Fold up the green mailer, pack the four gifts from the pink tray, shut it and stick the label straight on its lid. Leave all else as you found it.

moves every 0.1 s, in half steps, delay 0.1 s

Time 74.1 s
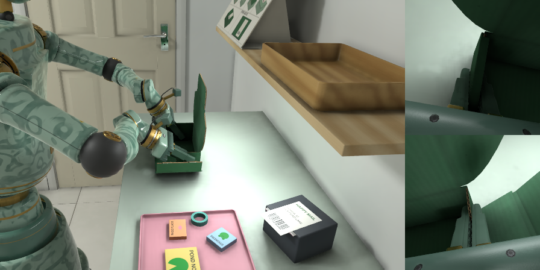C526 R496630479584553509510500400002e451585404 L486636530559581507511501401009e414591586

hold
hold
hold
R496502501500500506524
R494488500500498506519
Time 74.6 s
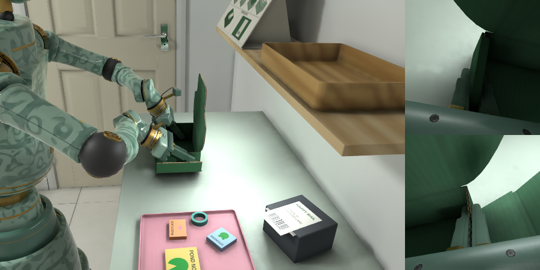C526 R496630479584553508510500400002e451585404 L486635530559581506511500401009e414591586

R487464496507492510500
R481448488513488515491
R480442478517484520500
R484444465520484522497
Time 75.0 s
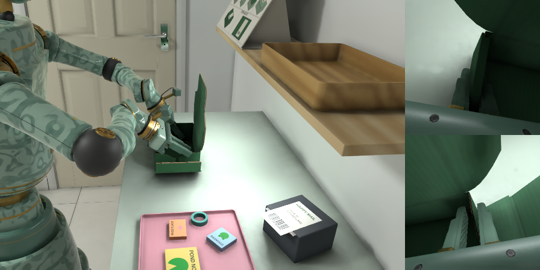C526 R493621477578560517516508402016e450580398 L486635529559580506510500401009e414591587

R492456445522482524500e449438403
R502470429520480522500 Le497502500
R506480419520480522500
R506484419522482524500
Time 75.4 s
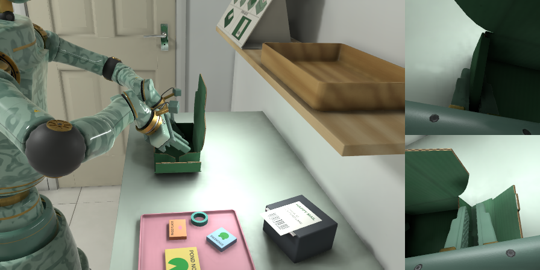C526 R491612464563568537526526407013e440567377 L486635529559580506510500401009e414590587

R506494428522482524500
R506502436522480524506
R506510445522480524500
R506518453522480524504
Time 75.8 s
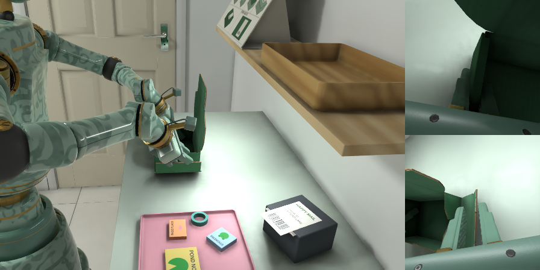C526 R493611448544570556532546417019e424561364 L486635529559580506510500401009e414590587

R505530472522480524500
R504538490523480522503
R504546510523480519500
R505548521519484518500
